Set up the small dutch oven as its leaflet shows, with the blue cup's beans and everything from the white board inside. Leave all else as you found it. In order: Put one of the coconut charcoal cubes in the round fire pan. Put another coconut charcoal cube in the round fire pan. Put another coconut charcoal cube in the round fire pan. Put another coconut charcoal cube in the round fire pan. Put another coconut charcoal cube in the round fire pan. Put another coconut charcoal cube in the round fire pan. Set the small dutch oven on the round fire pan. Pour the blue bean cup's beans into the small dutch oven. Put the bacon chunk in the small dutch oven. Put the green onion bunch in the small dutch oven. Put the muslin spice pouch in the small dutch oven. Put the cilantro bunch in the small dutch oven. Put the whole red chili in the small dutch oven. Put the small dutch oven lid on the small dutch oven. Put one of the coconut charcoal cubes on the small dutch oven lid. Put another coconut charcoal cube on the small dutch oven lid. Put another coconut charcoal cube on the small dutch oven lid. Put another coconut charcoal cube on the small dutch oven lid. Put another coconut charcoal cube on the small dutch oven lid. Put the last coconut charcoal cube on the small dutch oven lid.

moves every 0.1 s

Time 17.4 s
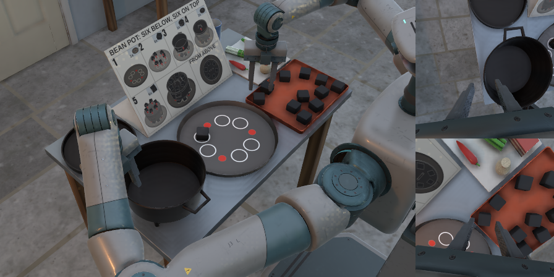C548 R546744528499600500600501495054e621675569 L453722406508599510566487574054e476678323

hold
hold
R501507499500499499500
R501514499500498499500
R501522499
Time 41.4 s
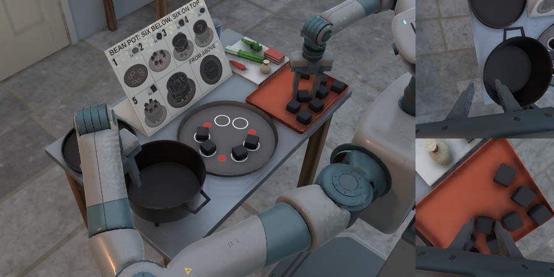C548 R584757531500600500600500502039e658681572 L453722406508599510566487574054e476678323

R501499500500500500461
hold
R500493500
R500481500
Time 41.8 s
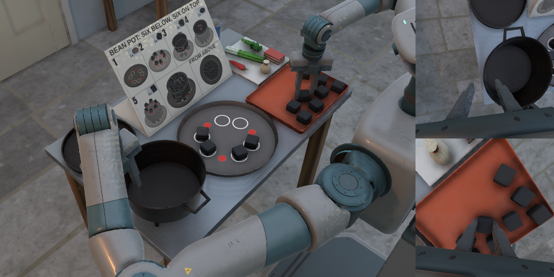C548 R584756531500600500600500502037e658681572 L453722406508599510566487574054e476678323

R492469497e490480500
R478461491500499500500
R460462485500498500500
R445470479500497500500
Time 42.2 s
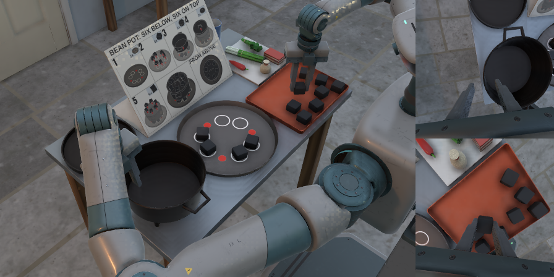C548 R577745528500600500600500504037e651675572 L453721406508599510566488574054e476678323

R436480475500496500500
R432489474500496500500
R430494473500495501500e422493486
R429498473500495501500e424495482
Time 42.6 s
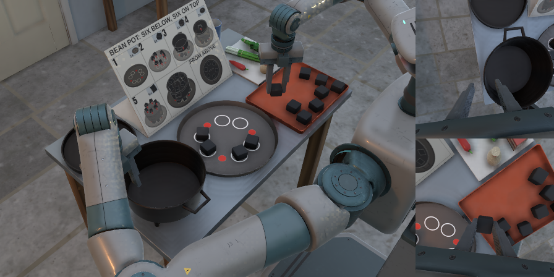C548 R555741520501600500600499508038e627671570 L453722406508599509566488574054e476678323

R429499473500495501500
R429501473500496501500
R429504473500496501500
R430508474500496501500
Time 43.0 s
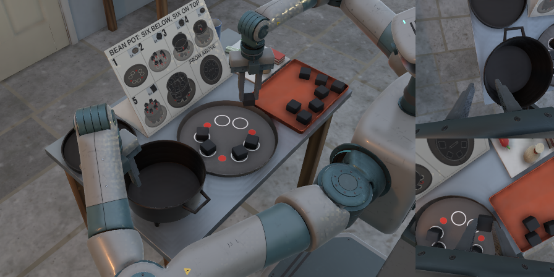C548 R535742513502600500599499512037e604671562 L453722406508599509566488574054e476678323

R436518476500496502500
R446530480500496502500
R462538486
R478538493
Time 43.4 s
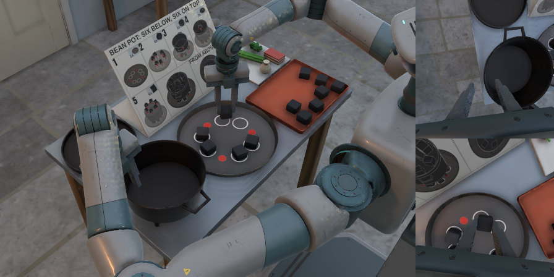C548 R516751505501600500599499517037e587676553 L453722406508599510566487574054e476678323

R491529497e490517494
R498517500e495509497
R500509500
hold
